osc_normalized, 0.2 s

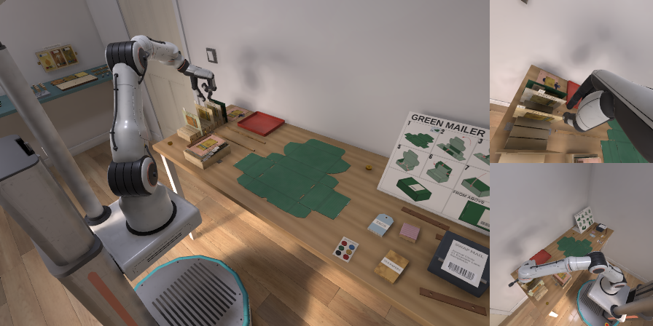R 674 377 194, 2 -4 -100, 94 -33 4, 1, tips 22 49 176, 23 80 178, 9 62 105, -14 57 93, -30 55 84. Base. Camera -144 -701 749, 55 58 -60, 66 -74 -10

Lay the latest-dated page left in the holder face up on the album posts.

[0.167, 0.085, -0.034, 0.014, 0.026, 0.219, 1.00, 0.006, 0.034, -0.011, 0.005, -0.029, -0.011, 0.000, 0.000, -0.018, 0.000, 0.003, -0.015, 0.003, 0.003, -0.011, 0.000, 0.000, 0.000]
